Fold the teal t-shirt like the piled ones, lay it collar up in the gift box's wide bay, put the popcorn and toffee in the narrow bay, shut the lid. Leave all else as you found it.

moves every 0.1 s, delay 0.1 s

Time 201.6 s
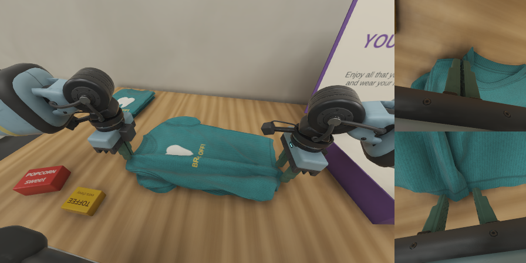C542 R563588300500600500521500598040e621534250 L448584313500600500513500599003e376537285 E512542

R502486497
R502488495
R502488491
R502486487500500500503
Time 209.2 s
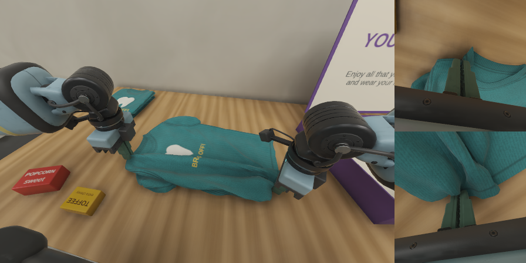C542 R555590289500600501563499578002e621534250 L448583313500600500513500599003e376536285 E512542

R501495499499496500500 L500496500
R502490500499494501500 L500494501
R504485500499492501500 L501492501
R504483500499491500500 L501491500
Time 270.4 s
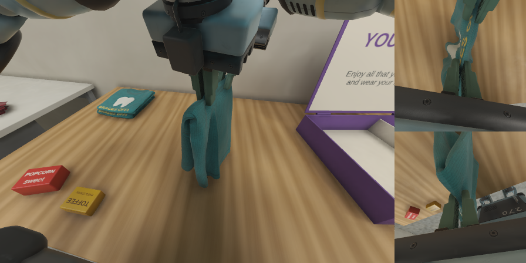C542 R515531319478594473586506449007e563503270 L505530302513594532586506449006e426504299 E512542

hold
hold
R500497500 L499498501500501500500
R500495501500501500500 L499495501500502500500
R500495501500503500500 L499495502500503500500
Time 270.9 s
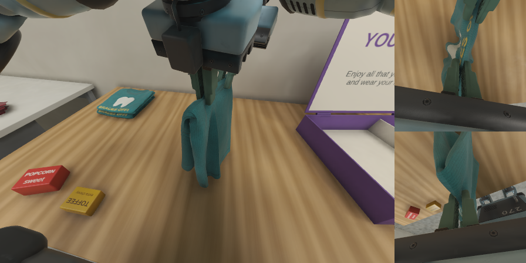C542 R515530320478594473586506449007e563503270 L505529303513594532585506448006e425503299 E512542

R501496502500504501500 L499496503501504500500
R503495503500506501500 L499496505501506501500
R504494504501507501500 L499495506501507501500
R504494504502508502500 L499493507501508502500
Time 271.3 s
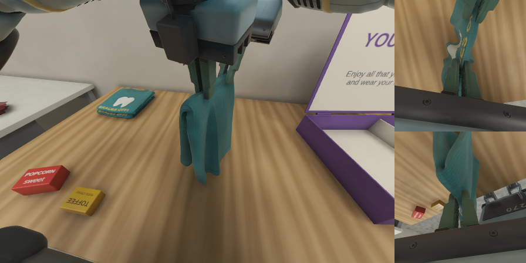C542 R516528321475594476581507442007e564502270 L505527305515594532581507441006e424504299 E512542

R504493505502509502500 L499492508501509502500
R505492505501510502500e507493495 L499492509502510502500
R505492505501511502500 L499493510502510502500
R505492506502511502500 L499493510502511502500
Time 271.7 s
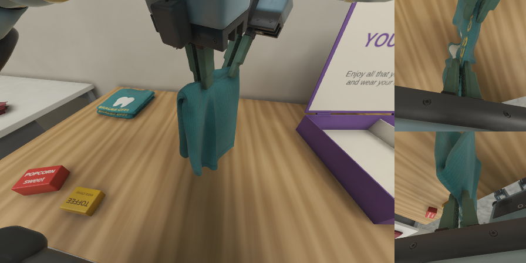C542 R518525323469593482571511431007e568499268 L504524309516593532571511431006e424504299 E512542

R504493506502510502500 L499493511502511502500
R505493506502510502500 L499493511502510502500
R505492506503511502500 L500492511502510502500
R505492506503511502500 L501492512503511502500
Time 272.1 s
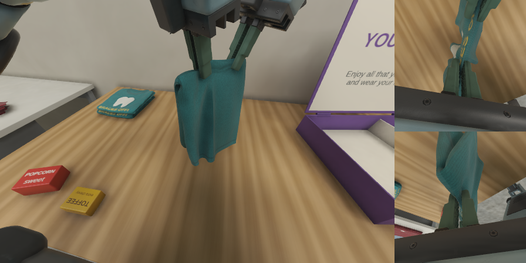C542 R520521325464593491559515421007e572497266 L504521313519593532559515421006e424505299 E512542

R505492506503511502500 L500492513503512502500
R505493507503511502500 L500492513503512502500
R506492507503512502500 L501492513504511502500
R505492506504511502500 L502493513504511501500
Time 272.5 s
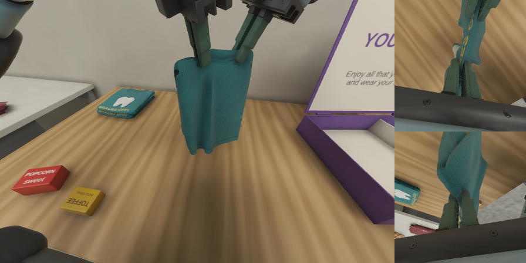C542 R523518328461592501544520413007e576495263 L505517319522592533543521412006e425505299 E512542

R505492506504511502500e512500496 L501493513504511501500
R504493506503511501500e509504500 L501493513503511501500e500498499
R505494506503511501500e509503500 L502493513503510501500
R504494506503510501500e508503499 L502493512503510501500
